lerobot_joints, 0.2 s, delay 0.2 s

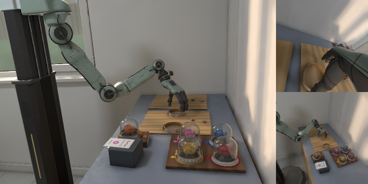R joints -29 25 90 -34 -98 58, 654 193 65, 0 0 -100, 78 -63 0, 106, tips 20 -7 148, 27 119 150, 5 118 150, -16 119 145. Torso joints 640. Base. Camera 750 -1186 550, -22 94 -27, 97 21 -8
{"j1.pos": -28.7, "j2.pos": 24.9, "j3.pos": 90.5, "j4.pos": -34.4, "j5.pos": -97.6, "j6.pos": 57.5, "grip.pos": 92, "thumb_x.pos": 19.6, "thumb_y.pos": -6.9, "thumb_z.pos": 148.5, "index_x.pos": 27.4, "index_y.pos": 118.9, "index_z.pos": 149.7, "middle_x.pos": 5.4, "middle_y.pos": 118.2, "middle_z.pos": 149.8, "ring_x.pos": -16.1, "ring_y.pos": 119.3, "ring_z.pos": 145.3, "t1.pos": 640.1, "forward.pos": 0.0, "left.pos": 0.0, "turn_left.pos": 0.0}

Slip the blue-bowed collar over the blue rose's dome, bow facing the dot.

{"j1.pos": -30.0, "j2.pos": 26.0, "j3.pos": 88.4, "j4.pos": -34.9, "j5.pos": -98.6, "j6.pos": 60.7, "grip.pos": 92, "thumb_x.pos": 19.6, "thumb_y.pos": -6.8, "thumb_z.pos": 148.5, "index_x.pos": 27.4, "index_y.pos": 119.1, "index_z.pos": 149.7, "middle_x.pos": 5.4, "middle_y.pos": 117.7, "middle_z.pos": 149.8, "ring_x.pos": -16.0, "ring_y.pos": 119.7, "ring_z.pos": 145.2, "t1.pos": 640.2, "forward.pos": -0.1, "left.pos": 0.0, "turn_left.pos": 0.0}
